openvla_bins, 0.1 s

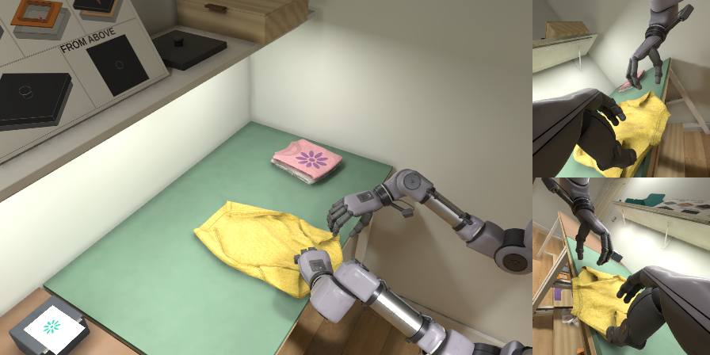R 223 157 1219, -41 79 46, -87 -18 -47, 50, tips 15 14 124, 23 79 125, 5 79 125, -14 79 122, -35 80 109. L 131 249 1098, -5 46 89, 10 89 -45, 50, tips 15 -14 124, 23 -79 125, 5 -79 126, -14 -79 122, -35 -80 109. Base. Camera 938, 1 -79 -61

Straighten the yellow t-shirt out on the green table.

128 128 128 128 128 128 133 128 128 128 128 128 128 128 128 128 128 128 128 128 128 128 128 128 128 128 128 128 131 128 128 128 128 128 128 128 128 128 128 128 128 128 128 128 142 127 128
